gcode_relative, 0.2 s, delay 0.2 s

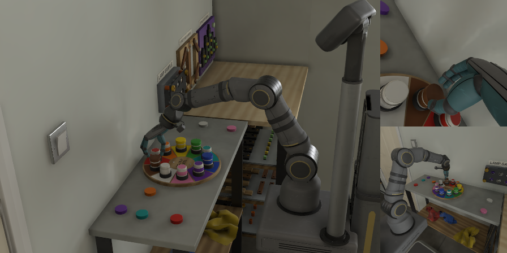R 575 -23 77, 0 0 -100, 94 34 0, 34, tips 13 16 105, 17 63 105, 4 63 105. Base. Camera -4 1459 952, 26 -86 -44, -96 -27 -4

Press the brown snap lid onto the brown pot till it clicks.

G91 G1 X-0.3 Y0.0 Z-1.1 A0.0 B0.0 C0.0 S17.4
M100 (thumb) 0.1 -5.3 0.0
M100 (index) 0.0 2.0 0.1
M100 (middle) 0.0 2.0 0.1
